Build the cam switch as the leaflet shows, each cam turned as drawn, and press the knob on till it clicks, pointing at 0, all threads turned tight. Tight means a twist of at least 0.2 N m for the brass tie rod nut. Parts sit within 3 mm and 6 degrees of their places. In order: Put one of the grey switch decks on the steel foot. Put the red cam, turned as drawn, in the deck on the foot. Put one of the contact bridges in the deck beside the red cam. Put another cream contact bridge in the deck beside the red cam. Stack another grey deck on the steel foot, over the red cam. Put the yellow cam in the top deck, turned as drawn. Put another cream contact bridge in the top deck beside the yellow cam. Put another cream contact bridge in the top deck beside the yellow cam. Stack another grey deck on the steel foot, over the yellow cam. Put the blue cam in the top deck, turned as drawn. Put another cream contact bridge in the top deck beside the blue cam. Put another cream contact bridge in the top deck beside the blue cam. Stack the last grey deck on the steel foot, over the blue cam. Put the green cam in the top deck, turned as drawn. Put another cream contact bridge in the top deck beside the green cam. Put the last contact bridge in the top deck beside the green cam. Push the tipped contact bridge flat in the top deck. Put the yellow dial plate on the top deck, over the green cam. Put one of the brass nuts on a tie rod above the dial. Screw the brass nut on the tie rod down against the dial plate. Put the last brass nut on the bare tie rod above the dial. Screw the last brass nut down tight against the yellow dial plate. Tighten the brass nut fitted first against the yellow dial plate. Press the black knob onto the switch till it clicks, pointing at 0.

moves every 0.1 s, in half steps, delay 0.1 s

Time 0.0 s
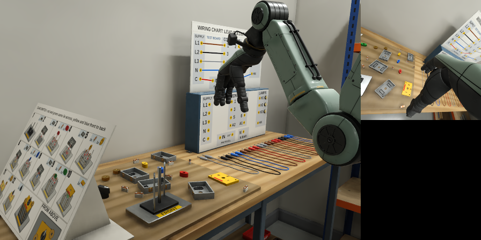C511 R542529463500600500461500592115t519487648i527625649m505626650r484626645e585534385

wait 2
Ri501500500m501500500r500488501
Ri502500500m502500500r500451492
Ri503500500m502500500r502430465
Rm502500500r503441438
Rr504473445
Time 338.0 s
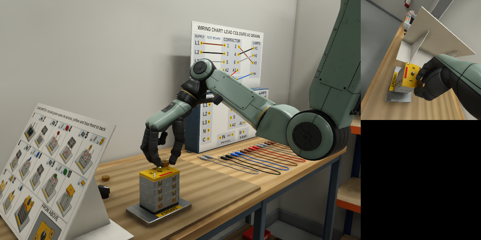C511 R495565441499600501411500454021t520536649i531576650m508576650r487549580e574534397

R502500501499474497500t501510497i499494498m500498498r500500496
R503500499499514497500
R501500498498544499500i499493498m500498499r500500496
R501500498500562500500t501512496i499492497m500497498r500500497
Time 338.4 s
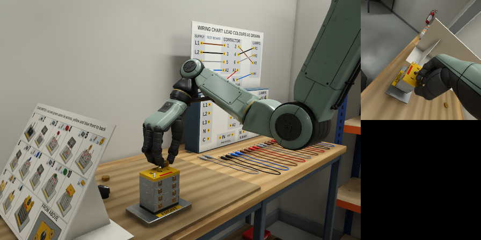C511 R495565441500600500420500440017t519539648i531575650m508574649r487549576e571533400

R501500498500574500500r500500497
R501500498500582500500t502513496i498491497m500495498r500500497
R499498497502580501500t503513497r500501497
R498498499502574501500
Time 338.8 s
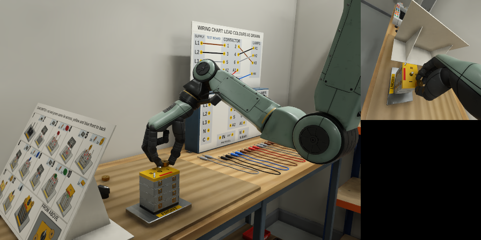C511 R495566441501600499401500485016t518540648i531574650m508574648r487549573e579536391

R500498500502568501500t504514496m500496499r500501497
R500500500503566499500
R498500499503566499500
R498498499502564501500t503513496m500497499r500501498
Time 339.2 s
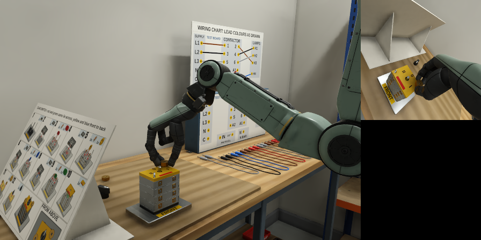C511 R495565441501600500407501538016t519539648i531575650m508573648r487550569e586537381

R498498499502564501500
R497500501500564500500
R497500501500564500500
R497498501500566500500
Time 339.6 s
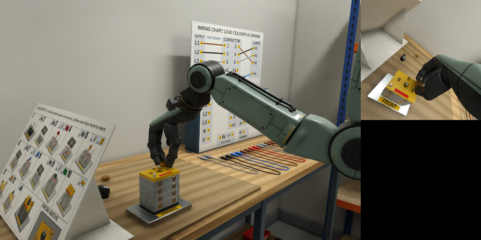C511 R495565440500600500436500577016t519539648i531574650m508573648r487551567e587537379

R497500501500570500500
R497500501500572500500
R499498502501572498500
R499498502499570497500t503510497i499494498m500498499r500501500
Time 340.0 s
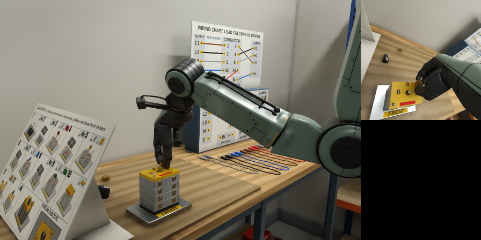C511 R495565440499600500483500599016t519539648i531574650m508573648r487551567e580537381

R499498502499554497500t501504499i500498500m500499500
R499498502499536497500t500499500i500501500m500501500r500499500
R499498502498520499500r500499500
Rt501500500i500501500m500501500
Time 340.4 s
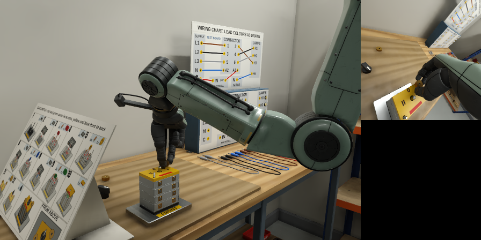C511 R494565440500600501524499597018t518537649i531574650m508574649r487552567e569535384

Rt501500500i500501500m500501500
Rt501499500i500503500m500503500
R500502500500498500500
R500502500500486500500m500501500
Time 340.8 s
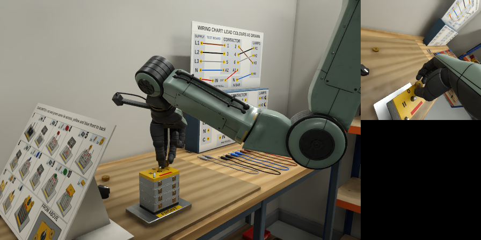C511 R494565441500600500526500597023t519535649i531577650m508577649r487551567e568535384

R503500499500472500500
R503500499500454500500m500499500
R503500499500438500500t500499500r500500502
R502500501500432500500m500501501r500499505
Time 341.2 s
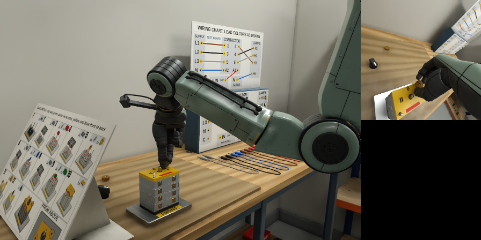C511 R494565440501600500500500600023t519535649i531578650m508576649r487551567e574536383

R502500501500430500500r500498506
R502500501499430502500r500499505
R500500500499432502500m500501500r500499504
R500500500499434502500r500500504
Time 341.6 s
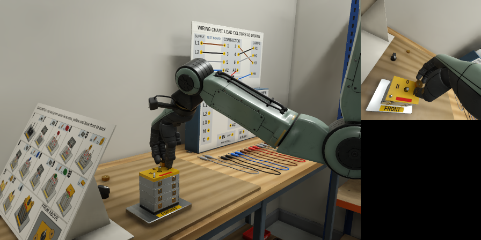C511 R495565441501600500449501586025t519534649i531578650m508577650r487549574e584537380

R502500501499436502500m500501500r500499504
R502500501499438502500r500500503
R502500501500438500500r500500502
R499500502500436500500
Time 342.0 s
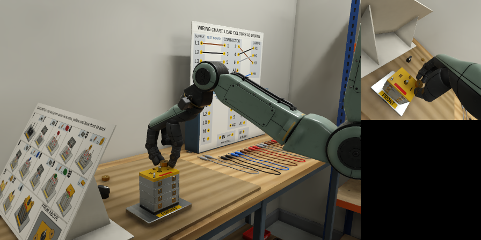C511 R495565440501600500415500553025t519534649i531578650m508578650r487548578e587537380

R499500502499434502500r500500501
R502500501499432502500
R502500501500428500500
R499500502499424497500t501502500i500499500m500499500
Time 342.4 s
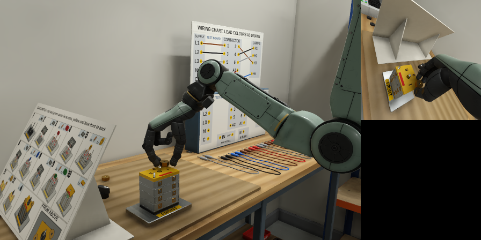C511 R495565441500600501400500504025t519534649i531578650m508578650r487548579e583537385

R499500502499418497500t501504500i500496500m500496500
R499500502498414499500t501504499i499498500m500499500
R499500502498424499500t501509498i499496499m500496499r500500497
R499498502498444499500t501514496i499494498m500495498r500500496
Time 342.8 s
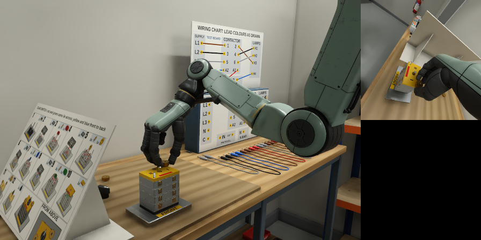C511 R495565441499600501416500445020t520537648i531576650m508576650r487549579e573534398

R500498500499482497500i499493498
R501500498499520497500t500513496i499493498m500495498r500500497
R501500498500548500500t499510497m500496498r500500497
R501500498500566500500t500509498i499495499m500497499r500500497
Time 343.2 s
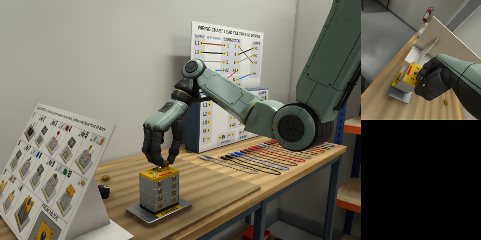C511 R495565441500600500419500442016t519539648i531575649m508574649r487549575e570532402

R501500498500576500500t501508498r500501497
R498500499500580500500t502510498m500496499r500501497
R498500499502578501500t503512497i499494498m500495498r500501497
R500500500502572501500t503513496r500501497
